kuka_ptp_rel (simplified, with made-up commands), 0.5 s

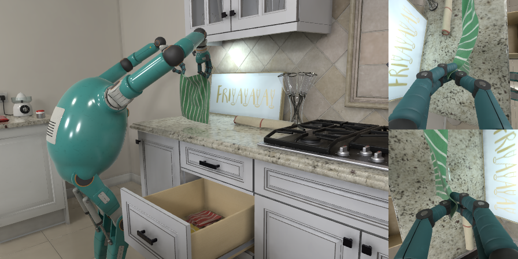R joints 150 85 -100 86 -59 82 -150, 550 -276 1207, 36 28 -89, 93 -1 37, 0, tips 0 -2 145, 12 2 147, -12 3 146. L joints 133 48 -66 79 -73 77 -113, 549 -48 1223, 31 -50 -81, -95 -9 -31, 0, tips 0 0 143, 12 -1 145, -12 -8 145. Torso joints 422. Base. Camera -569 -1666 1242, 58 79 -19, 80 -60 -3

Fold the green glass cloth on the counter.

R: PTP_REL {A1 -0.97, A2 -1.57, A3 2.54, A4 -3.38, A5 -2.07, A6 3.84, A7 -2.55}
L: PTP_REL {A1 -0.75, A2 -0.12, A3 0.10, A4 1.61, A5 -1.89, A6 -1.80, A7 -3.63}
SET_torso({t1 -1.1})
